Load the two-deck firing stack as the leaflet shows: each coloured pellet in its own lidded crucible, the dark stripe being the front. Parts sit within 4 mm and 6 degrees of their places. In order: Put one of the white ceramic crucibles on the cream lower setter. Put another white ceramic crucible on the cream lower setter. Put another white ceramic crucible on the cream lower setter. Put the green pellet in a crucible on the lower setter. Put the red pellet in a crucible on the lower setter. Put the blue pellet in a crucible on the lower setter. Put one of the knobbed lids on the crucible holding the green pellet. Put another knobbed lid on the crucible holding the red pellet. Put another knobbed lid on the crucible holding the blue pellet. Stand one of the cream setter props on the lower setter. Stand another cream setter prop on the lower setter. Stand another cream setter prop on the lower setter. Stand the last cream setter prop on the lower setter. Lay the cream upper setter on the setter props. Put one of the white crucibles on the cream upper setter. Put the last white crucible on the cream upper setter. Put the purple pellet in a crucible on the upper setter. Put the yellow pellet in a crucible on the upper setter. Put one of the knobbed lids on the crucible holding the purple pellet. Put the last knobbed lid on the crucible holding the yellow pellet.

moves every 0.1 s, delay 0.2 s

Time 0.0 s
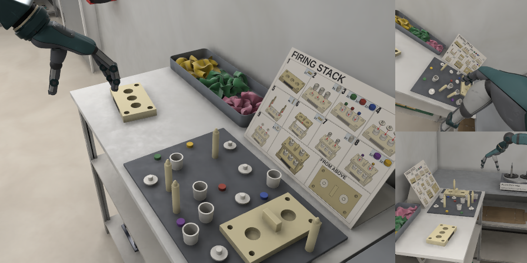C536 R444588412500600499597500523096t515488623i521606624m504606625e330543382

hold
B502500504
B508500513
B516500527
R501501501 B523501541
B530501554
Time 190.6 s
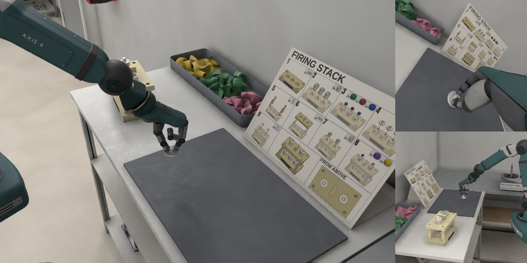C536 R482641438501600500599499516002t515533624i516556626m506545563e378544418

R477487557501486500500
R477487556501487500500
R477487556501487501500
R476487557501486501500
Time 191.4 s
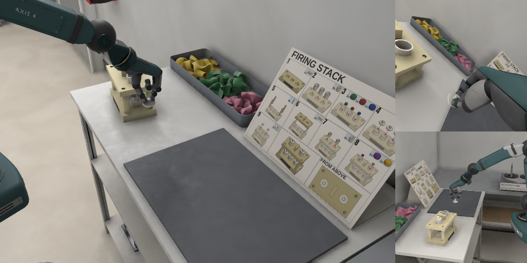C536 R465631478500600500586500550002t515533624i516556626m506545563e372543420

R475488556501487500500
R475489556501488500500
R476492553501489500500
R481501542500491500500
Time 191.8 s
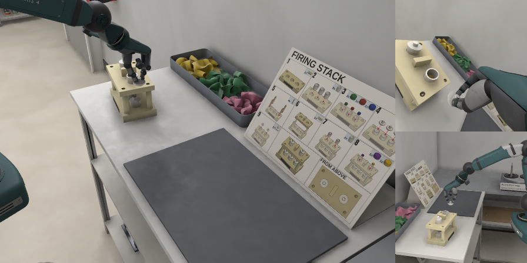C536 R456626499500600499575500566002t515533624i516556626m506545563e373544424

R487509528500494500500
R492509515
hold
Rt502509498
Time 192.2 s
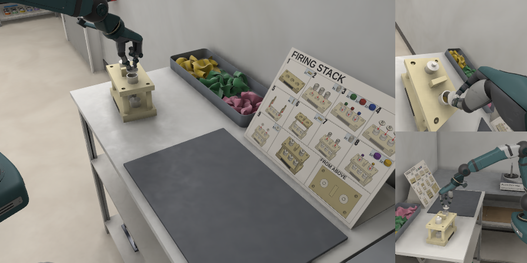C536 R449626515500600499566501575002t515533624i516556626m506545563e376545429

hold
hold
hold
R501504500
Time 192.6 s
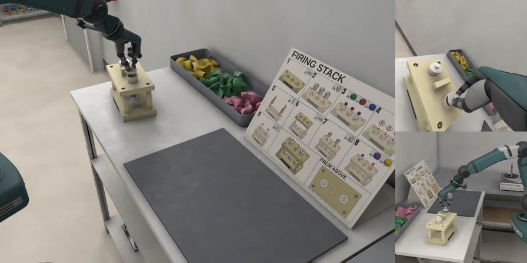C536 R448627517500600500566500575002t516533624i516556626m506545563e377545430

R502508500
R501510501
R500508500
hold
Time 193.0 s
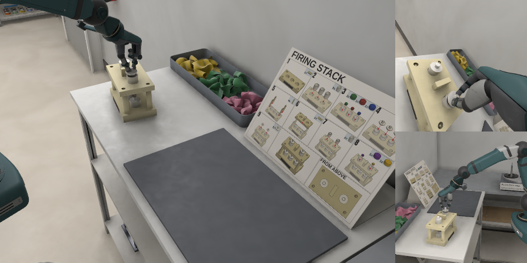C536 R448629517500600500566500575002t516534625i516556626m506545563e377545431

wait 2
R500501500t501505499i501496499
Rt500499500i500499500
Rt500498500i500502500
R501499500t500496500i499504500
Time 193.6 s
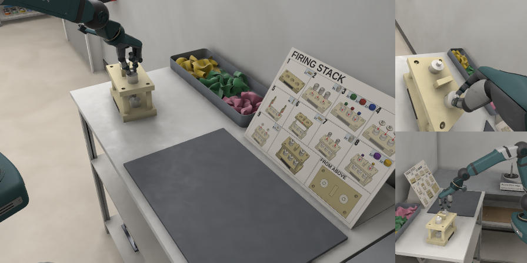C536 R448631517500600500566500575003t516533625i516557626m506545563e378545431

R503490496500501500500t500490500i499512499m500500502
R507478490500503500500t500478499i499524499m500497504
R513470478500506500500i500524499m500499507
R520467468500508500500t500486500m500500506
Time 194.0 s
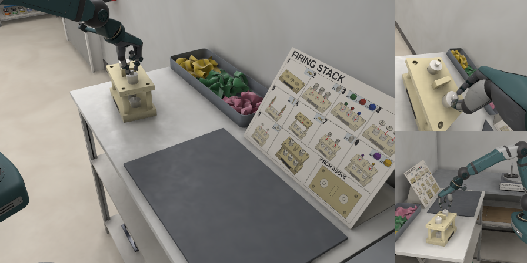C536 R449627515500600500567500574018t516523625i515568626m506544564e377545430

R524468462500510500500i500506500m500500506
R526470461500510500500m500500505
R527471460500510500500m500500504
R526475460499510500500
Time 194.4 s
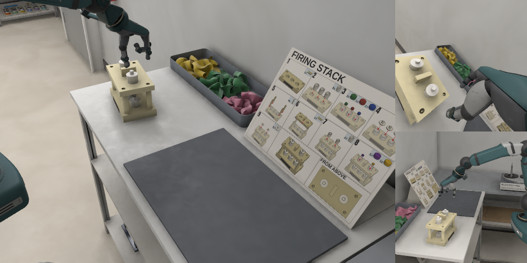C536 R457616503500600501575500566039t516509625i515584625m506543571e374544424

R521487467499508500500
R515500477500506500500
R509504488
R504502494
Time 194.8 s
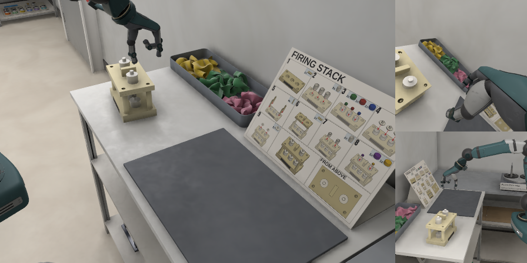C536 R465608490500600500583500556039t516509625i515584625m506543574e371543421

hold
hold
hold
hold
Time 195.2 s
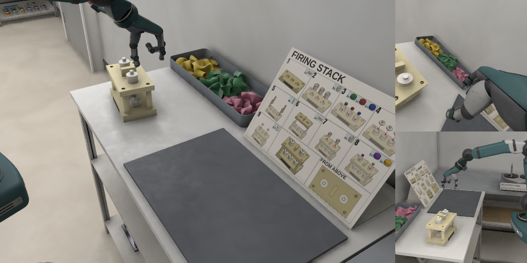C536 R467609488500600500584500554039t516509625i515584625m506543574e371543421

hold
hold
hold
hold
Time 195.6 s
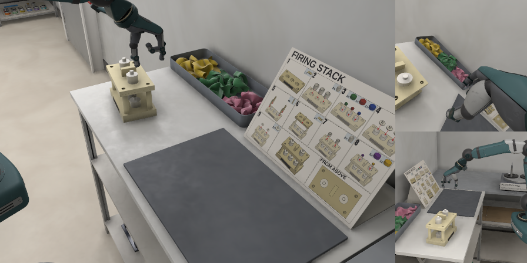C536 R467609487500600500584500554039t516509625i515584625m506543574e371543421

hold
hold
hold
hold
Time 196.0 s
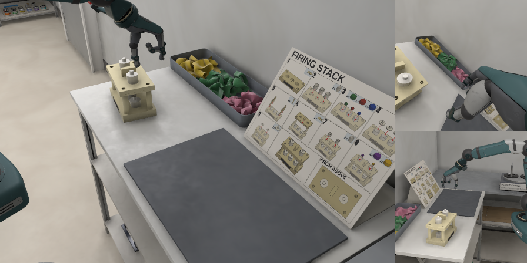C536 R467609487500600500584500554039t516509625i515584625m506543574e371543421

done
